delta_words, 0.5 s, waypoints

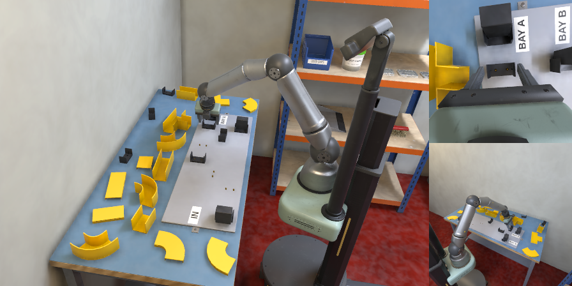R 1 932 1507, 6 91 41, 98 1 -17, 74. Base. Camera 980, 2 58 82, 100 -3 0

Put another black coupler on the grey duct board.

R left 30 up 50 away 10 tipnear 2 cw 21 tipleft 14 open 3 B499500500
